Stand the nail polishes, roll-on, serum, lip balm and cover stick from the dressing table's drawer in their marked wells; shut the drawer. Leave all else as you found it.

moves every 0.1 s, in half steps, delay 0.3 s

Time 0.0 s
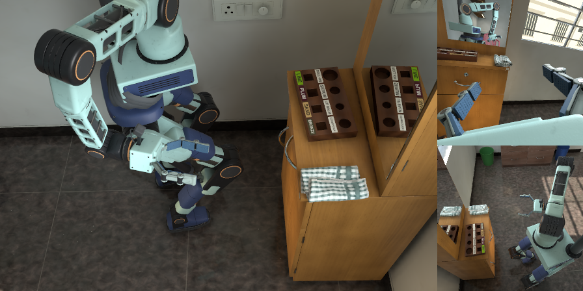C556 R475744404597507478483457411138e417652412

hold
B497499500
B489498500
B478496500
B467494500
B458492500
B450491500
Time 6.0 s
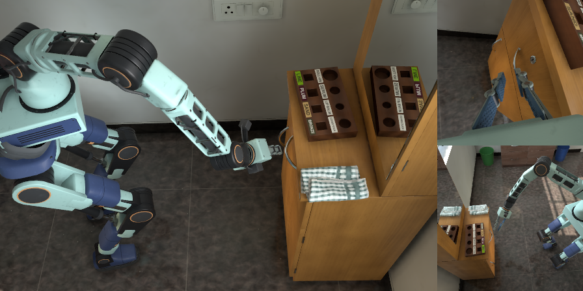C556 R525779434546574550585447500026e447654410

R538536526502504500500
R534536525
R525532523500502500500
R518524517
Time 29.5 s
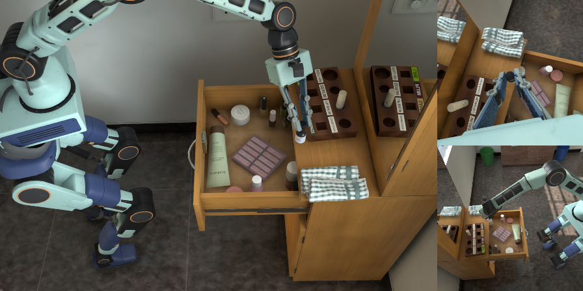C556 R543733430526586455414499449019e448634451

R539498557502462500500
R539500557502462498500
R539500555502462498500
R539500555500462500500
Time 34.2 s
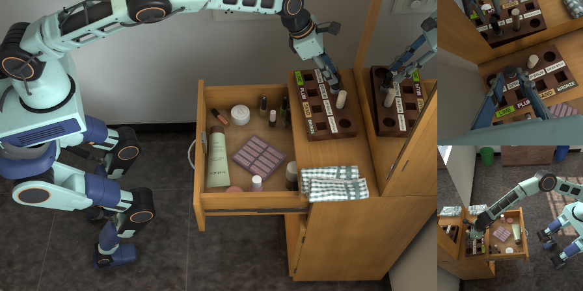C556 R567736473552585495490500401031e455647449

R412564488500480502500
R427578491500482500500
R441582494500486502500
R448578495500488502500
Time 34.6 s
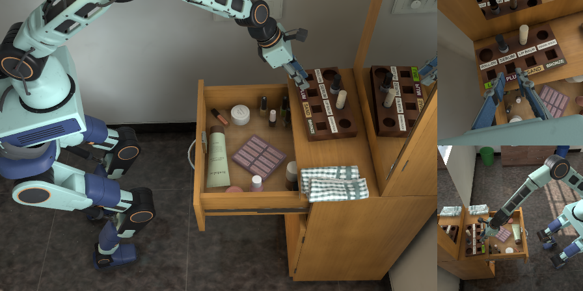C556 R546741471553585500501500400028e445630446

R462560494500490500500
R475542497498492500500e503516573
R487524497498496500500e505512532
R494510493e502506510
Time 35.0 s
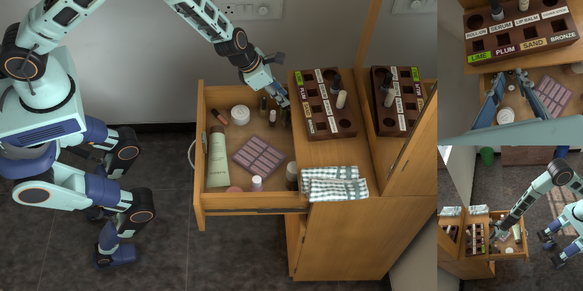C556 R533758470552585507512500401028e444629457

Re500502502
hold
hold
hold
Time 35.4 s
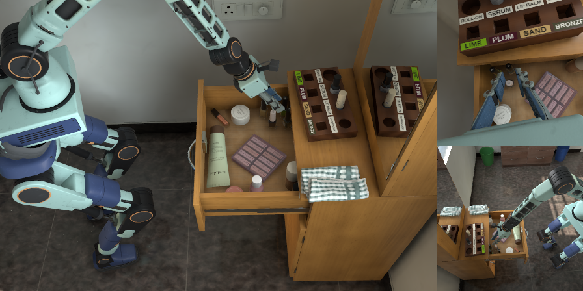C556 R531763470552585508515500401028e444631467

R511518504
R524538507
R530554508
R532552505
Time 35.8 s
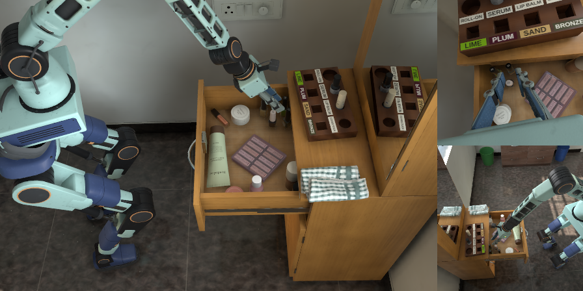C556 R531763470552585508515500401028e444631467

R526542505
R517530504
R509514502
hold
